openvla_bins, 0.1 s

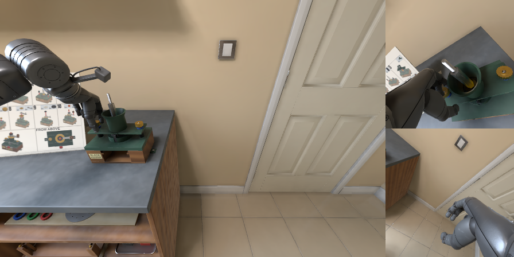R 320 -45 190, 0 86 52, -1 -52 86, 36, tips 15 21 124, 23 72 125, 6 72 126, -10 40 66, -21 39 60. L -314 -14 470, 0 86 52, 25 50 -83, 26, tips 15 -20 124, 14 -79 126, 6 -44 74, -10 -40 66, -21 -39 60. Base. Head 0 17. Camera 365, 0 -85 -52

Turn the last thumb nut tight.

128 128 128 128 128 128 94 128 128 128 128 128 128 128 128 128 128 128 128 128 128 128 127 130 124 128 128 128 61 128 128 128 128 128 128 128 128 128 128 128 128 128 128 128 128 128 128 128 128
